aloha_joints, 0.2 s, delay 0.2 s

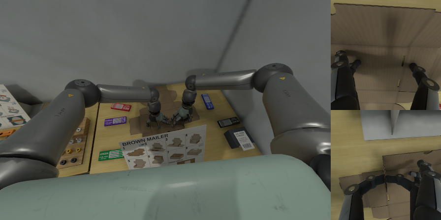R joints 81 31 -112 92 -66 3 53, 462 -163 849, -18 6 -98, -12 99 9, 0, tips 0 -9 129, 23 78 145, 0 6 129, -23 78 145. L joints 76 8 -114 78 -62 -8 78, 487 20 798, 0 0 -100, -11 99 0, 114, tips 0 66 144, 23 -91 138, 0 -66 146, -23 -90 139. Torso joints 824. Base. Head -6 57. Camera 123 -9 1538, 54 -5 -84, -10 -100 0
[1.331, 0.138, -1.992, 1.368, -1.080, -0.147, 1.358, 0.91, 0.000, 0.066, 0.144, 0.023, -0.091, 0.138, 0.000, -0.066, 0.146, -0.023, -0.090, 0.139, 1.420, 0.549, -1.946, 1.605, -1.157, 0.046, 0.926, 0.00, 0.000, -0.009, 0.129, 0.023, 0.078, 0.145, 0.000, 0.006, 0.129, -0.023, 0.078, 0.145, 0.824, 0.000, 0.000, 0.000, -0.097, 0.993]

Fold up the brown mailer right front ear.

[1.316, 0.134, -2.005, 1.350, -1.066, -0.144, 1.336, 0.79, 0.000, 0.055, 0.146, 0.023, -0.086, 0.142, 0.000, -0.051, 0.149, -0.023, -0.090, 0.139, 1.402, 0.628, -1.949, 1.656, -1.096, 0.034, 0.889, 0.00, 0.000, -0.010, 0.129, 0.023, 0.078, 0.145, 0.000, 0.006, 0.129, -0.023, 0.078, 0.145, 0.823, 0.000, 0.000, 0.000, -0.096, 0.993]
